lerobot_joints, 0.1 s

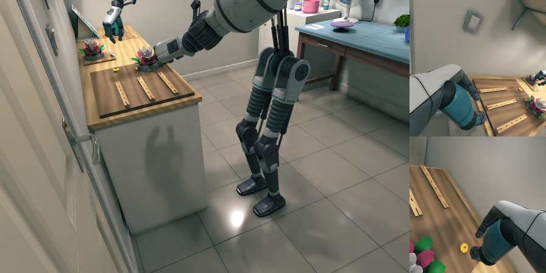R joints 87 86 -91 91 102 -43 -30, 600 -632 1008, -2 -9 -100, 89 45 -5, 11, tips 21 35 153, 23 80 154, 9 54 92. L joints 128 62 -147 127 14 1 140, 512 111 1080, -25 -79 -57, -97 20 14, 16, tips 22 -32 153, 23 -83 155, 9 -55 92. Torso joints 554. Base. Camera 791 1078 1398, -31 -77 -56, -91 41 -7
{"right_j1.pos": 86.6, "right_j2.pos": 86.2, "right_j3.pos": -91.0, "right_j4.pos": 91.3, "right_j5.pos": 101.9, "right_j6.pos": -42.9, "right_j7.pos": -30.2, "right_grip.pos": 9, "right_thumb_x.pos": 21.3, "right_thumb_y.pos": 35.4, "right_thumb_z.pos": 153.0, "right_index_x.pos": 23.2, "right_index_y.pos": 79.8, "right_index_z.pos": 154.4, "right_middle_x.pos": 8.8, "right_middle_y.pos": 54.0, "right_middle_z.pos": 92.3, "left_j1.pos": 127.9, "left_j2.pos": 61.9, "left_j3.pos": -146.9, "left_j4.pos": 126.6, "left_j5.pos": 14.4, "left_j6.pos": 1.4, "left_j7.pos": 139.8, "left_grip.pos": 14, "left_thumb_x.pos": 21.7, "left_thumb_y.pos": -32.5, "left_thumb_z.pos": 153.2, "left_index_x.pos": 22.6, "left_index_y.pos": -83.5, "left_index_z.pos": 155.3, "left_middle_x.pos": 8.7, "left_middle_y.pos": -54.6, "left_middle_z.pos": 92.5, "t1.pos": 553.7, "forward.pos": 0.0, "left.pos": 0.0, "turn_left.pos": 0.0}

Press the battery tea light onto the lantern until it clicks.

{"right_j1.pos": 94.3, "right_j2.pos": 85.2, "right_j3.pos": -100.2, "right_j4.pos": 91.7, "right_j5.pos": 89.1, "right_j6.pos": -37.3, "right_j7.pos": -4.0, "right_grip.pos": 10, "right_thumb_x.pos": 21.2, "right_thumb_y.pos": 35.8, "right_thumb_z.pos": 153.0, "right_index_x.pos": 22.6, "right_index_y.pos": 80.4, "right_index_z.pos": 154.8, "right_middle_x.pos": 8.8, "right_middle_y.pos": 54.9, "right_middle_z.pos": 92.8, "left_j1.pos": 128.1, "left_j2.pos": 62.0, "left_j3.pos": -147.0, "left_j4.pos": 126.7, "left_j5.pos": 14.4, "left_j6.pos": 1.5, "left_j7.pos": 139.8, "left_grip.pos": 14, "left_thumb_x.pos": 21.6, "left_thumb_y.pos": -32.6, "left_thumb_z.pos": 153.2, "left_index_x.pos": 22.7, "left_index_y.pos": -83.7, "left_index_z.pos": 156.0, "left_middle_x.pos": 8.6, "left_middle_y.pos": -54.8, "left_middle_z.pos": 92.1, "t1.pos": 553.1, "forward.pos": 0.1, "left.pos": 0.0, "turn_left.pos": 0.0}
